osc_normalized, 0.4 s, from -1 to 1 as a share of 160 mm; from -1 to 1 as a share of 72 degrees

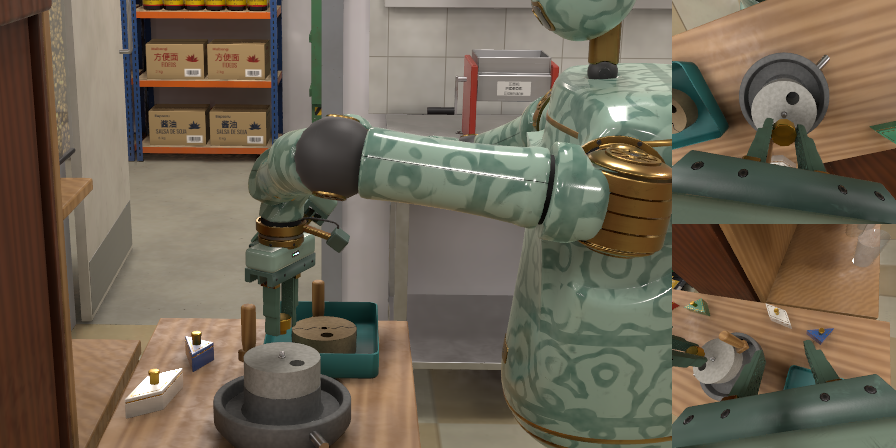R 514 -215 223, 59 36 -72, 51 -86 0, 54. L 464 -29 169, 1 -1 -100, 41 91 0, 30. Base. Camera 233 1394 740, 10 -95 -28, -99 -11 0

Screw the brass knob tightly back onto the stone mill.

[0.000, 0.000, 0.000, 0.000, 0.000, 0.000, 0.02, -0.003, -0.002, -0.063, 0.011, 0.014, -0.120, 0.61, 0.000, 0.000, 0.000]
